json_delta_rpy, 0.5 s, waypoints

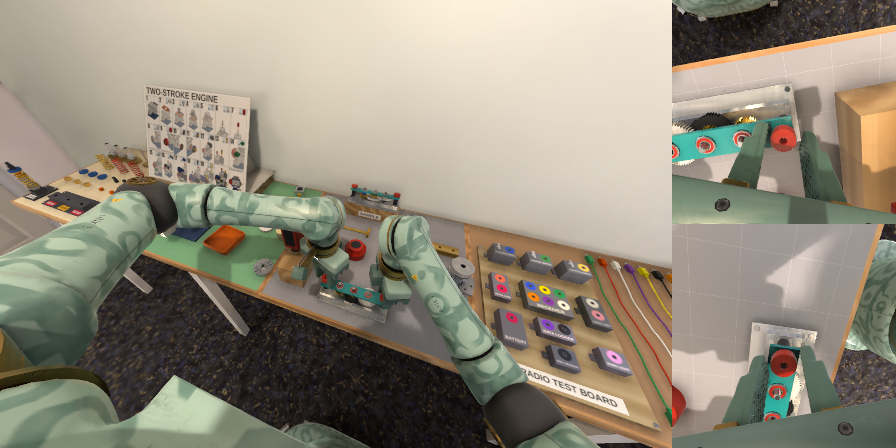R 435 6 61, -2 1 -100, -93 -38 1, 30. L 435 158 64, 0 0 -100, 39 92 0, 30. Base. Head 20 45. Camera 157 28 560, 66 24 -71, 34 -94 0

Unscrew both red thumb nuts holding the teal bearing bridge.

{"right": {"position": {"x": 0.1, "y": -0.1, "z": -0.6}, "rotation": {"roll": -0.8, "pitch": 0.0, "yaw": -51.3}, "grip": 0.00}, "left": {"position": {"x": -0.1, "y": -0.9, "z": -0.1}, "rotation": {"roll": 0.1, "pitch": 0.3, "yaw": -51.5}, "grip": 0.00}, "base": {"forward": -0.1, "left": 0.1, "turn_left": 0.0}}
